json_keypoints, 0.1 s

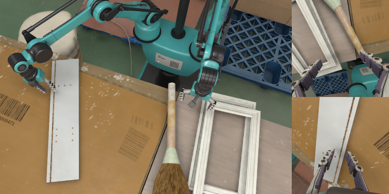R 631 -474 92, -9 17 -98, 47 -86 -19, 40. L 467 234 184, 0 0 -100, 0 -100 0, 116. Camera 1029 192 1320, -40 -14 -90, -38 92 2
{"right": {"points": [642.2, -494.5, 209.5, 617.4, -448.2, 97.5, 645.6, -500.4, 86.0]}, "left": {"points": [467.5, 233.9, 303.5, 467.3, 166.0, 183.5, 467.2, 302.0, 183.6]}}

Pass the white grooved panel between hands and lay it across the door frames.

{"right": {"points": [642.1, -494.8, 192.0, 617.3, -448.6, 80.0, 645.5, -500.7, 68.5]}, "left": {"points": [467.2, 234.0, 302.7, 467.2, 166.0, 182.7, 467.1, 302.0, 182.7]}}
